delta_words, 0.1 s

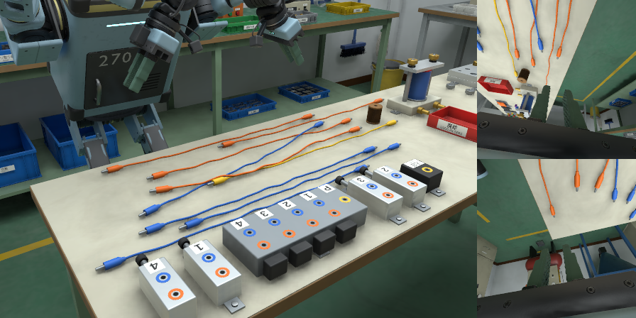R -217 284 867, -47 82 -32, 56 -1 -83, 22. L 151 290 1116, 47 82 32, -56 -1 83, 22. Base. Camera 1274, 1 47 88, 100 -1 0

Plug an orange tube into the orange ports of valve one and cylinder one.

R left 4 down 47 near 3 tipnear 4 tipleft 7 L right 4 down 46 away 2 tipaway 4 tipright 6 B500500500
